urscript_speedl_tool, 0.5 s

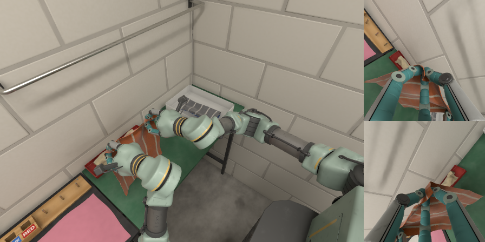R -130 487 489, -74 34 58, 27 94 -21, 1, tips 0 -3 148, 8 7 148, -8 8 148. L -233 489 357, -74 34 58, -27 -94 21, 0, tips 0 4 148, 8 -7 148, -9 -4 147. Base. Camera 1625, -2 72 70, 100 3 0

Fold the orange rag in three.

speedl(in_tool([0.001, 0.012, 0.005, 0.00, 0.00, 0.00]), a=5) # right
rq_move(226) # right
set_thumb([0.000, 0.000, 0.000]) # right
set_index([0.000, 0.000, 0.000]) # right
set_middle([0.000, 0.000, 0.000]) # right
speedl(in_tool([-0.001, -0.009, 0.004, 0.00, 0.00, 0.00]), a=5) # left
rq_move(224) # left
set_thumb([0.000, 0.000, 0.000]) # left
set_index([0.000, 0.000, 0.000]) # left
set_middle([0.000, 0.000, 0.000]) # left
set_base([0.000, 0.000, 0.000])
